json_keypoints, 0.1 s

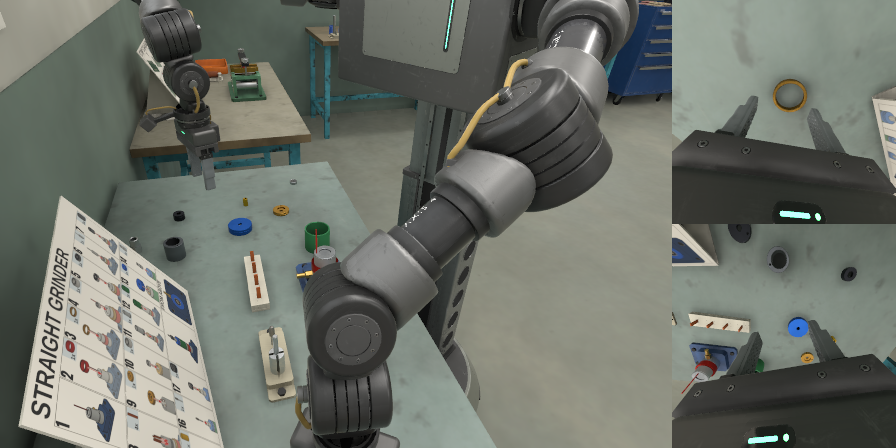R 420 -301 182, 0 0 -100, -18 -98 0, 65. L 631 306 50, -1 -1 -100, 39 -92 0, 70. Base. Camera 822 460 607, -61 -56 -55, -68 73 2
{"right": {"points": [419.4, -301.0, 302.1, 427.5, -259.3, 182.1, 412.4, -343.1, 182.2]}, "left": {"points": [632.1, 306.1, 170.1, 648.3, 264.0, 50.1, 613.3, 347.0, 50.1]}, "base": [0.0, 0.0, 0.000]}

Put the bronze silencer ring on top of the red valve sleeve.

{"right": {"points": [419.2, -300.9, 302.2, 427.2, -259.1, 182.1, 412.1, -342.9, 182.2]}, "left": {"points": [640.9, 303.3, 162.2, 655.7, 261.2, 42.0, 625.0, 345.8, 42.3]}}
